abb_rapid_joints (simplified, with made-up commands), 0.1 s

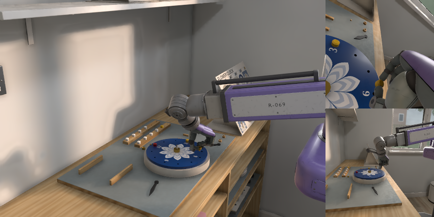R joints -9 78 35 -31 -98 124, 518 -26 82, 1 -1 -100, -39 -92 1, 0, tips 17 34 104, 18 61 104, 7 35 82, -8 30 74, -18 32 66. Torso joints 692. Base. Camera 25 978 650, 52 -79 -34, -83 -55 1
MoveAbsJ [-9.5,77.6,34.6,-31.3,-98.1,124.2], v10, fine, tool0;
g_MoveTo 0.0;
Set_thumb [17.3,34.1,103.9];
Set_index [18.4,61.5,104.1];
Set_middle [6.7,34.6,81.6];
Set_ring [-8.1,29.9,73.6];
Set_little [-17.5,31.5,66.0];
Set_torso [692.4];
Set_base [0.0,0.0,0.0];

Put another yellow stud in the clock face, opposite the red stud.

MoveAbsJ [-10.1,76.3,34.6,-29.7,-98.6,127.0], v150, fine, tool0;
Set_thumb [17.4,34.4,103.2];
Set_index [18.4,60.2,104.1];
Set_middle [6.6,34.5,81.4];
Set_ring [-8.3,30.1,73.3];
Set_little [-16.9,31.8,66.5];
Set_base [0.3,-0.2,0.0];
